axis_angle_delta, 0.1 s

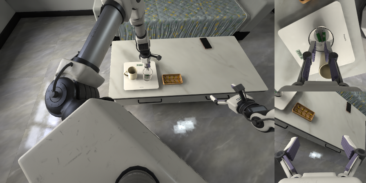R 572 -116 826, 56 56 -61, 83 -36 43, 96. L 557 339 650, 11 -17 -98, -94 -33 -5, 20. Camera 102 41 1338, 32 29 -90, 67 -75 0

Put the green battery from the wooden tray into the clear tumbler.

right position: 0.0 0.1 0.0; rotation: -0.37 -0.80 -0.47 0.1
left position: -0.6 2.0 4.5; rotation: -0.31 -0.95 0.09 5.8
